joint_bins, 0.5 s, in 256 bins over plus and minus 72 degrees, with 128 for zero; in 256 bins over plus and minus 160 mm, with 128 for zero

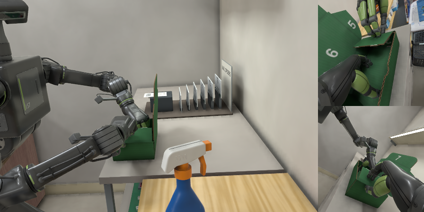R joints 34 48 -29 99 123 -64 -64, 441 -133 899, 6 63 -78, 8 77 63, 21, tips 15 26 124, 24 62 125, 6 62 124, -10 40 65, -21 39 58. L joints 68 29 -75 108 54 -66 31, 465 -9 836, 2 -1 -100, -69 73 -2, 82, tips 17 6 124, 24 -91 125, 6 -90 124, -10 -40 66, -21 -39 59. Torso joints 329. Base. Camera 606 -1010 1272, -4 96 -29, 100 3 -7

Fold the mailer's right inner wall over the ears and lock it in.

142 128 116 132 111 125 144 17 128 128 128 128 128 128 128 128 128 128 129 127 128 128 127 128 128 128 128 128 128 128 53 128 94 125 127 143 128 127 144 125 128 128 125 129 128 125 128 128 128 128
